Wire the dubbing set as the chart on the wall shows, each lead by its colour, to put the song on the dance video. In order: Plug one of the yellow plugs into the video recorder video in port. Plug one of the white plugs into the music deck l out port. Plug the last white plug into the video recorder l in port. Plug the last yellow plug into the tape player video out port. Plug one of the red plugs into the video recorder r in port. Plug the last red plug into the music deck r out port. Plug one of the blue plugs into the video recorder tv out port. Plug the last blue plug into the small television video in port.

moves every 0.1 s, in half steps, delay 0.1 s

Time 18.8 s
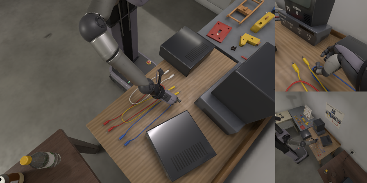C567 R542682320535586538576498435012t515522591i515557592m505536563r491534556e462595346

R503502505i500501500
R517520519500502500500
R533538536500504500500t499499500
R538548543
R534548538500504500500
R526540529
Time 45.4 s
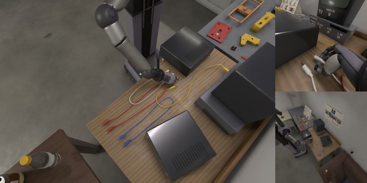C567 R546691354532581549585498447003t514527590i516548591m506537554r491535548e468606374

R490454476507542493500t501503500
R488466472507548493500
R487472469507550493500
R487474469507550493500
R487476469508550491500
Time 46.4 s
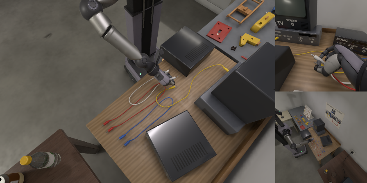C567 R542679341566572522533498406003t515527591i516548592m506537555r491536549e452608386

R485474467502550490500
R489474468502552490500
R491482468501552492500
R493492468501552494500
R495504467500550498500
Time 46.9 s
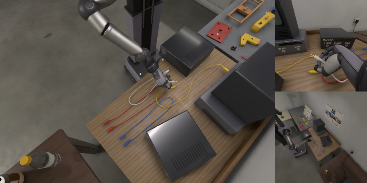C567 R539675334574567498498499400003t515527591i516548592m506537555r491536549e450610388

R497512467502550502500
R497518467501552506500
R497522467503552509500
R497524467503552509500
R498524465503552509500
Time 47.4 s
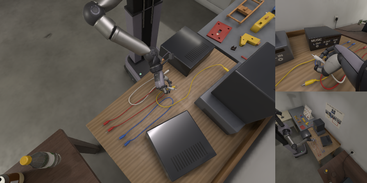C567 R538679326567570474464500407003t515527591i516548592m506537555r491536549e456613382

R498524465503552507500
R498522465503552507500t500504498i500496498
R498522465505552507500t501505498
R498522465505552507500t501504499
R498524465505552505500t501503499e565528474
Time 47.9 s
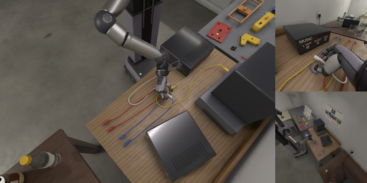C567 R537684318551573455433501426003t515527590i515548592m506537555r491536549e468617375

R498524465505550505500
R499522469505544505500
R500516474505538505500
R501512480503530505500
R500508486502524502500
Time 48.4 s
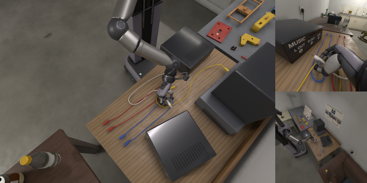C567 R536688311533576445414500449003t515527590i515548592m506537555r491536549e480621371

hold
hold
hold
hold
R510500486505492505500
R519504469511484506500
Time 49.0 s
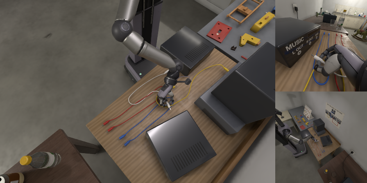C567 R536689310529577443411500454003t515527590i515548592m506537555r491536549e483622370

R525504461513482506500
R522502463511484506500
R519498473
R513498480504494503500
R508498489
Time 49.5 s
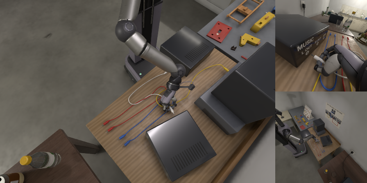C567 R540690303531582452416500446003t515527590i515548592m506537555r491536549e487621369

hold
hold
hold
hold
R502498498
R505498497
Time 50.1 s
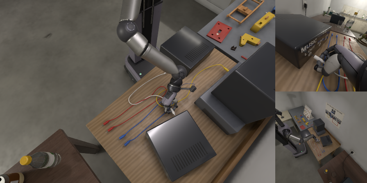C567 R540690302532582453417500445003t515527590i515548592m506537555r491536549e488621369

R505498497
R505498497
R505498497
R505498497
hold
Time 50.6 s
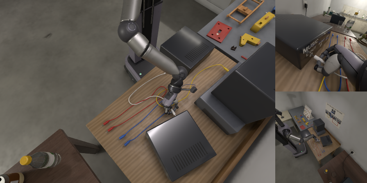C567 R541690301532582453417500445003t515527590i515547591m506537555r491536549e489622369

hold
hold
R503496496t500504498i501496498r500499501
R505496493t500507497i501493497
R510496489t501509496i502491496m500500499r500500499
R512496486t502511495i502489494
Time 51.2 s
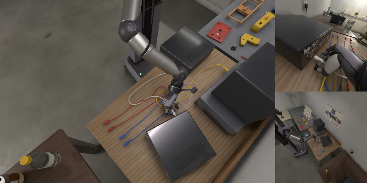C567 R541690300532582453417500445002t514528590i515547592m506537555r491535549e490622369

R515496482t503513494i503487492m500501498
R517498483t502514493i502485489r500501499
R518496479t503515492i502483488
R518498479t504517491i504482488
R515498480t505518490i504482486
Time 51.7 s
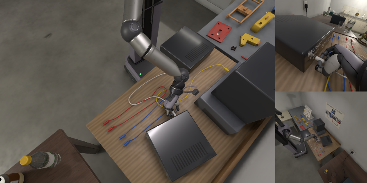C567 R543690298531582453416500445002t512529589i515548592m506538553r491536547e493622369

R515498484
hold
hold
hold
hold
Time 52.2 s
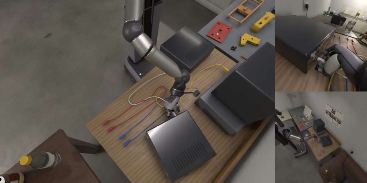C567 R543690297531582452416500445001t512529589i515548592m506538553r491536547e494622368

R513498492
hold
R516498490
R516498488
R516498486
R516498486
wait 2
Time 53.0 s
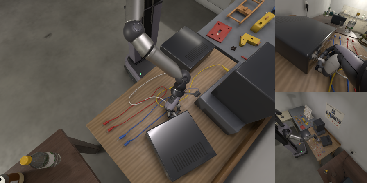C567 R544690296531582452416500445001t512529589i515548592m506538553r491536547e495623368

R512498490
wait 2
R509498497t503514493i503486491
R505498505t501505498i501495497
R503498507t500499500i500501500
R501498508t500497500i500502500
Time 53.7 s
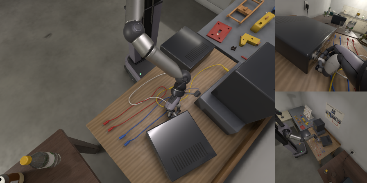C567 R544690296532582452416500445002t512529589i515549592m506538553r491536547e494622368

R495498515t500496500i500502500e483506503
R488496522t500495500i500503500
R489496520t501495501i499506499m500499504r500499503
R491496515t501498501m500500505r500499504
Rt502499501m500500505r500499504
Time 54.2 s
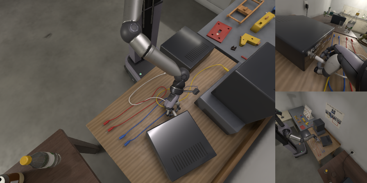C567 R543690299532582453417501445011t513523590i514555591m506537556r491535550e491622369

Ri500501500m500500505r500499504
R500498502m500499504r500499504
Rm500499503
Rr500499502
R500500502500502500500m500500501
R502502500500514500500
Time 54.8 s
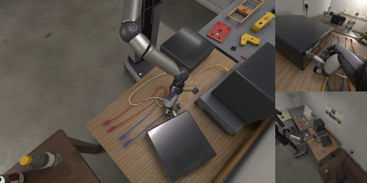C567 R542690299532582453417500445011t514523590i514556591m506536562r491534555e491622369

R502506500500526502500t500504500i500496500
R504506501500524502500i500495500
R502504500
Rt500502500i500495500
Rt500497500i500495500
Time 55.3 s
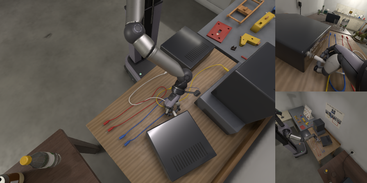C567 R542691299525582449411500455006t514526590i515552591m506537562r491534555e496624369

hold
Ri500495500
Ri500495500
Ri500499500
Rt501506498i501495496m500500499r500500499
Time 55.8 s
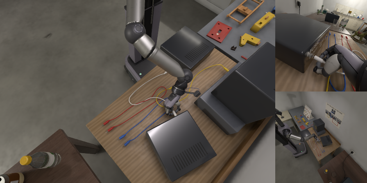C567 R542691299525582449410500456006t514523590i515546592m506537562r491534555e496624369

Rt501512496i502490493m500500497r500500498
Rt502516493i503487490
Ri503488492m500500497r500500498
Rt502515492i502486491m500500497r500500498
Rt502515493r500500498
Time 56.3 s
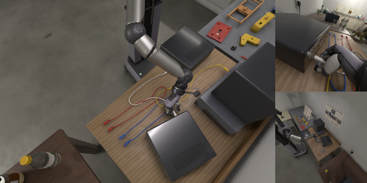C567 R542691299525583449410500456002t515527590i516545591m506537558r491534553e496624369

Rm500500498r500500498
Rm500500498r500500498
hold
Rm500500498r500501498
R502496500t502517491i503483489m500500498r500501498
R503494496t502518490i503483488m500500498
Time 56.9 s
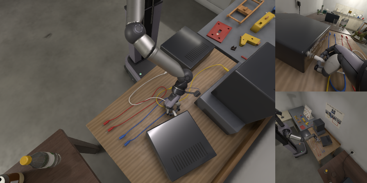C567 R542691299525582449410500456001t514527590i516545591m506537554r491535549e496624369

R503494494i504483488r500501498
R506494491
R510496489r500501499
R512496486r500501499
R515496484
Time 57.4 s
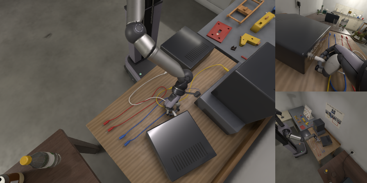C567 R542691298525583449410500456001t512528589i516545591m506537553r491536547e497624369

R515496480
R515496480
hold
hold
hold
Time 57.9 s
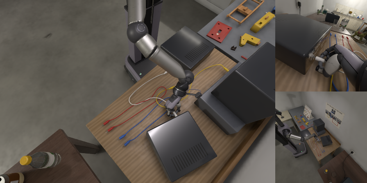C567 R543691297525582449410500456000t511528589i516545591m506537553r491536547e499624369

hold
R506498491
R501500492
R504500488
R505500483
R507500481
R507498481
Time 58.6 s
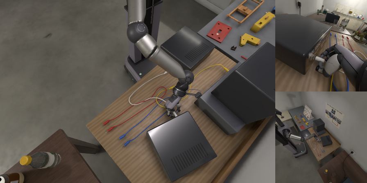C567 R543691297525582449410500456000t511528589i516545591m506537553r491536547e499624369

hold
hold
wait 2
R500498486
R498498488
R498498486
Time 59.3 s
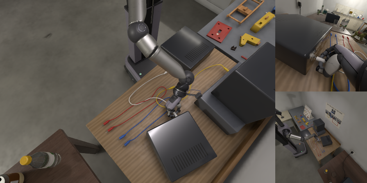C567 R543691297525582449410500456000t510528589i516545591m506537553r491536547e499624369

R501498482
R501498480
hold
hold
hold
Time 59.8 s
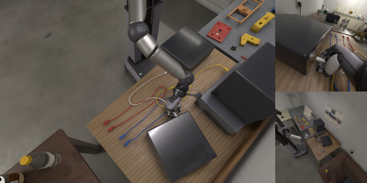C567 R543691296525582449410500456000t510528589i516544590m506537553r491536547e499624369

R501498492
R501496504t507517491i503485490
R501494508t506513494i502492494m500500502r500499502
Rt505504499i500504500m500499504r500498505
R501494506t504497500i498512502m499499508r500499505
